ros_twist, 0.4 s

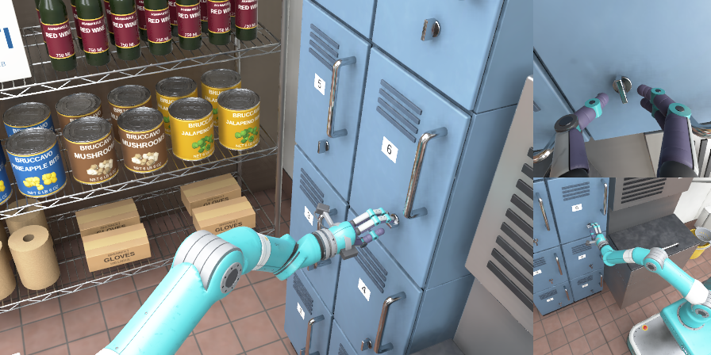R 317 -649 1040, 3 -100 -1, -22 -2 97, 36, tips 0 -24 122, 10 24 123, -10 29 124. Camera -375 -71 1821, 72 -33 -61, -40 -92 2

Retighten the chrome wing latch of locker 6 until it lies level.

twist: {linear: {x: -0.003, y: 0.182, z: 0.001}, angular: {x: 0.34, y: 0.02, z: 0.01}}
gripper: {position: 0.039}
thumb: {thumb_x: 0.000, thumb_y: -0.004, thumb_z: 0.000}
index: {index_x: 0.000, index_y: 0.005, index_z: 0.000}
middle: {middle_x: 0.000, middle_y: -0.009, middle_z: -0.001}
